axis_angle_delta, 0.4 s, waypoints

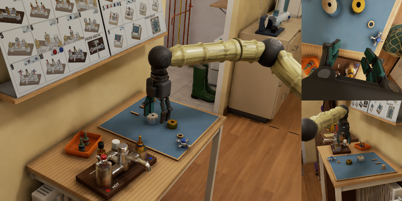R 797 -309 135, 1 1 -100, -89 45 -1, 68. Base. Camera 577 797 781, 19 -87 -46, -97 -23 3

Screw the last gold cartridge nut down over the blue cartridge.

position: -4.3 -12.0 -4.4; rotation: -0.02 0.01 -1.00 19.3
base: 0.0 0.0 0.0
